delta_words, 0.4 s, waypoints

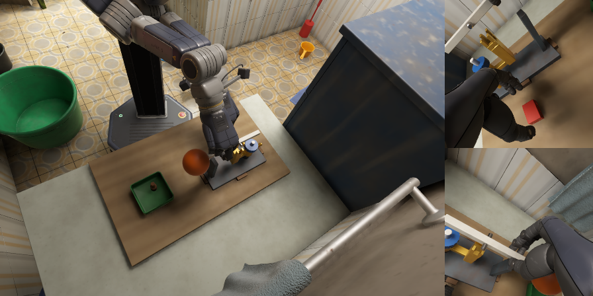R 89 587 298, 4 100 -3, 49 -5 -87, 7, tips 16 33 124, 25 55 126, 7 56 125, -10 43 56, -22 42 51. L 92 710 443, 0 100 0, -52 0 85, 66, tips 15 -6 125, 24 -87 126, 6 -87 125, -10 -40 66, -22 -39 59. Base. Camera 783, 13 88 45, 99 -15 0

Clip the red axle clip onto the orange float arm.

R right 3 down 18 near 1 tipaway 0 close 7t502518494i497490496m499493496r500500500l501499501 L up 1 open 1t500500500i500500500m499499500r500500499l500500500 B500500500
